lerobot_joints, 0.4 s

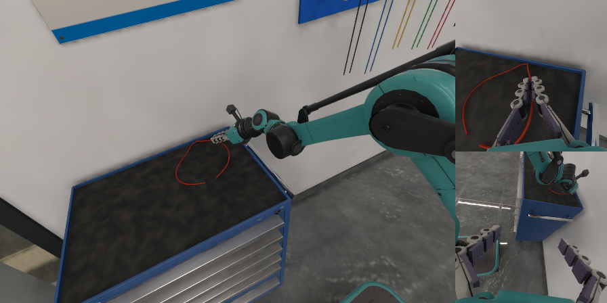R joints 21 2 123 50 91 83, 460 -136 1168, 26 71 -65, 96 -27 8, 116. L joints -3 53 131 141 -43 47, 852 241 1020, 76 38 -53, 45 -89 -1, 3. Torso joints 216. Camera 229 459 1540, 69 -28 -67, -49 -86 -14
{"right_j1.pos": 21.3, "right_j2.pos": 2.2, "right_j3.pos": 123.3, "right_j4.pos": 49.5, "right_j5.pos": 91.0, "right_j6.pos": 83.0, "right_grip.pos": 100, "left_j1.pos": -3.1, "left_j2.pos": 52.9, "left_j3.pos": 131.5, "left_j4.pos": 141.4, "left_j5.pos": -42.7, "left_j6.pos": 47.0, "left_grip.pos": 3, "t1.pos": 215.6}

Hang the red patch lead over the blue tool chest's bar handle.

{"right_j1.pos": 21.3, "right_j2.pos": 2.2, "right_j3.pos": 123.3, "right_j4.pos": 49.5, "right_j5.pos": 90.9, "right_j6.pos": 83.0, "right_grip.pos": 100, "left_j1.pos": -5.4, "left_j2.pos": 37.8, "left_j3.pos": 124.2, "left_j4.pos": 142.2, "left_j5.pos": -42.1, "left_j6.pos": 39.8, "left_grip.pos": 0, "t1.pos": 215.7}
